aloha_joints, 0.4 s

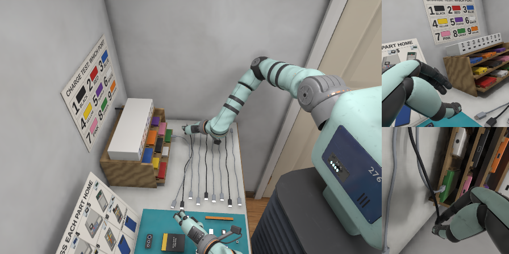R joints 8 78 -51 106 143 77 -147, 362 -554 72, 6 -82 -57, 100 8 0, 0, tips 13 29 105, 14 46 106, 5 37 59. L joints 44 28 -66 92 12 -14 80, 449 -99 142, 3 -72 -69, -78 42 -47, 26, tips 13 -20 104, 18 -58 105, 4 -58 105. Torso joints 320. Base. Camera 505 225 875, -14 -69 -71, -98 19 0
[0.776, 0.491, -1.157, 1.607, 0.216, -0.245, 1.393, 0.32, 0.013, -0.020, 0.104, 0.018, -0.058, 0.105, 0.004, -0.058, 0.105, 0.141, 1.354, -0.898, 1.849, 2.499, 1.346, -2.561, 0.00, 0.013, 0.029, 0.105, 0.014, 0.046, 0.106, 0.005, 0.037, 0.059, 0.320, 0.000, 0.000, 0.000]

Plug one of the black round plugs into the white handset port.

[0.776, 0.490, -1.157, 1.607, 0.216, -0.246, 1.393, 0.32, 0.013, -0.020, 0.104, 0.018, -0.059, 0.105, 0.004, -0.058, 0.105, 0.096, 1.417, -0.913, 1.910, 2.380, 1.082, -2.454, 0.00, 0.013, 0.033, 0.103, 0.014, 0.042, 0.105, 0.005, 0.037, 0.059, 0.320, 0.000, 0.000, 0.000]
